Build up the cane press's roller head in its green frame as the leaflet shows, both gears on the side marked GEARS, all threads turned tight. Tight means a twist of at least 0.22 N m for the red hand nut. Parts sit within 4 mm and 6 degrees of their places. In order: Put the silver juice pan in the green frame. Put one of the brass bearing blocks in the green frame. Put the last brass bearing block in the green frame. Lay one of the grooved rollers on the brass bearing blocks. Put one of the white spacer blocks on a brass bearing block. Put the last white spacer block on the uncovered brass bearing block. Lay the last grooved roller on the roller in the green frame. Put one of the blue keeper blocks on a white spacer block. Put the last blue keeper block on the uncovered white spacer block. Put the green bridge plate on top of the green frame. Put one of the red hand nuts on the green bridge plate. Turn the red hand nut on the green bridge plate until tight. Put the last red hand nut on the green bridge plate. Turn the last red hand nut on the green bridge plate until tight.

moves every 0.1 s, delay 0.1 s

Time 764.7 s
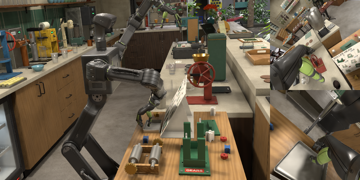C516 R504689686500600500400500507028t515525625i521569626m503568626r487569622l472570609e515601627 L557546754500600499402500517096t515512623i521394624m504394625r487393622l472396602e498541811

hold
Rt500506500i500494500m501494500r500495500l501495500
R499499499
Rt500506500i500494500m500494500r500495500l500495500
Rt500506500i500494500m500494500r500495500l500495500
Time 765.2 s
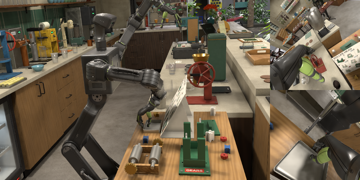C516 R504689686500600500400500507017t515531625i521563626m504563626r487564622l473566609e515601627 L557546754500600499402500517096t515512623i521394624m504394625r487393622l472396602e498541811

Rt500505500i500494500m500494500r500495500l500495500
Rt500505499i500494499m500493499r500495500l500494500
Rt500506499i500494499m500493499r500495500l500494500
Ri500495500m500494500r500495500l500494500
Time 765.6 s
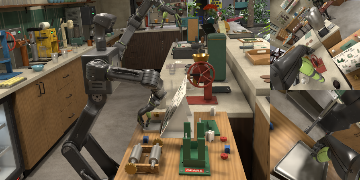C516 R504689686500600500400500507005t515536624i521557625m504556625r487559622l472560609e515601627 L557546754500600499402500517096t515512623i521394624m504394625r487393622l472396602e498541811

Ri500501500m500496500r500495500l500494500
Rt500505498i500498499m500499499r500493500l500494500
Rt502519492i499490496m500496497
Rt504531484i499483492m501492494
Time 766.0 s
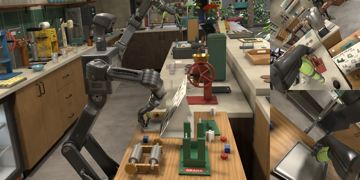C516 R504689685500600500400500507000t516540623i521554625m504553625r487551622l472551610e515601627 L557546754500600499402500517096t515512623i521394624m504394625r487393622l472396602e498541811

R499498499t504532482i499482491m501490494r501494497
R499492499t504532483i497481491m501490495r501493497
R499484499
R499475499r501497499
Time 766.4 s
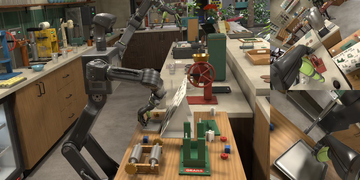C516 R504687685500600500400500507000t517541623i521554625m504551624r487548621l472551609e515600626 L557546754500600499402500517096t515512623i521394624m504394625r487393622l472396602e498541811

R499468499i497480490e500478496
R498471500e500479497
R499479500
R499489499t500531483
